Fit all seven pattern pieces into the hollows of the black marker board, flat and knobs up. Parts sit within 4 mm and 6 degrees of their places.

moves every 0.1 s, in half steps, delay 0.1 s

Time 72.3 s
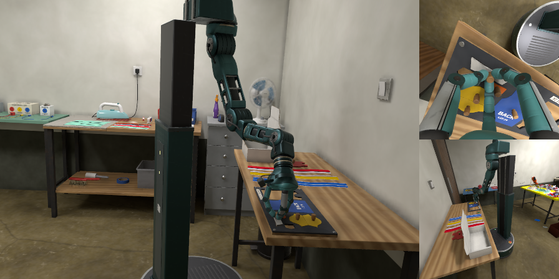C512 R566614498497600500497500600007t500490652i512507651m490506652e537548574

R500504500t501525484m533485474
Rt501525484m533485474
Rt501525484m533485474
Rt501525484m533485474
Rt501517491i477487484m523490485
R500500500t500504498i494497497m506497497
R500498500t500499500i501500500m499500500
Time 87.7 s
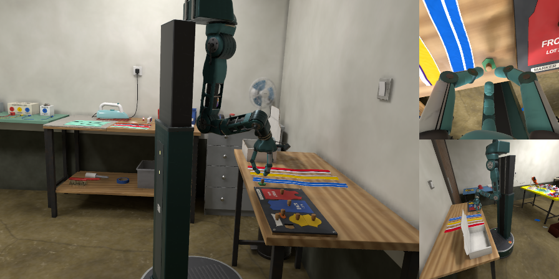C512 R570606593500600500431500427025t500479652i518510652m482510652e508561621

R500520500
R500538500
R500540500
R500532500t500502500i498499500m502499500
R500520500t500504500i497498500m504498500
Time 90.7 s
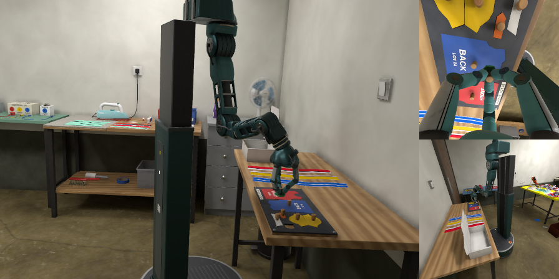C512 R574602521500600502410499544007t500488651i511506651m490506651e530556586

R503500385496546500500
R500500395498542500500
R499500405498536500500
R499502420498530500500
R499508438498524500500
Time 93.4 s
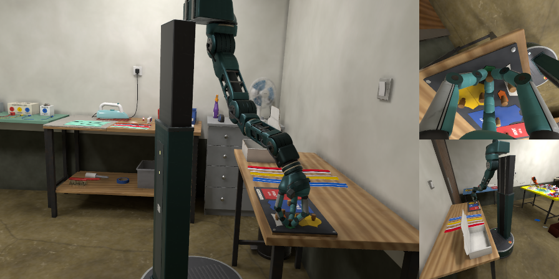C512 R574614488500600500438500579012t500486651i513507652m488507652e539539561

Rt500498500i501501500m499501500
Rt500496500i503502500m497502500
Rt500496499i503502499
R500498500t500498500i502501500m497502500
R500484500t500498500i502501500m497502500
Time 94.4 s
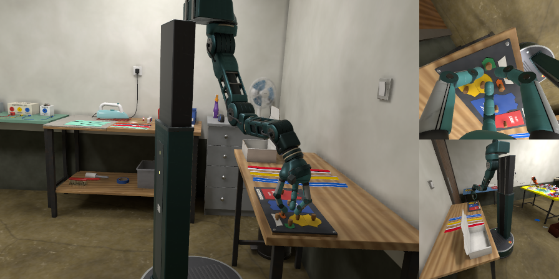C512 R573600489500600500438500579029t500477652i519511652m480511653e537542564

R490440521t500487500i512507500m489507500
R489446523
R492458521
R494468517
R497482508
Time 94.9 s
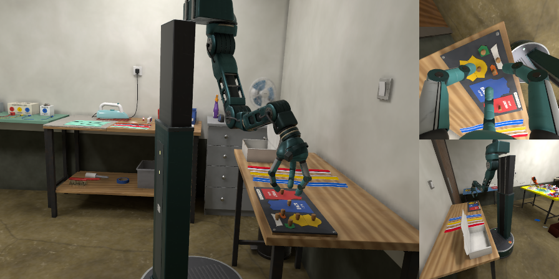C512 R571587495500600500438500579055t500464652i531518652m469518653e536545568

hold
hold
hold
hold
hold
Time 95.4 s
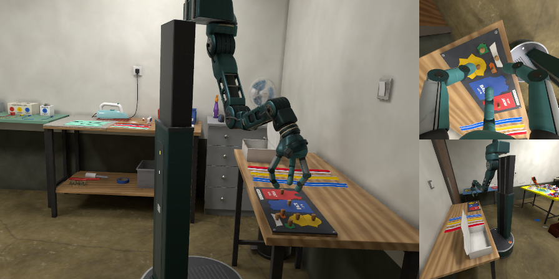C512 R571586495500600500438500579055t500464652i531518652m469518653e536545568

hold
hold
hold
hold
hold
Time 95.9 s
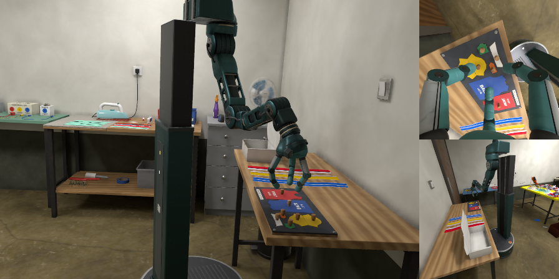C512 R571586495500600500438500579055t500464652i531518652m469518653e536545568

done
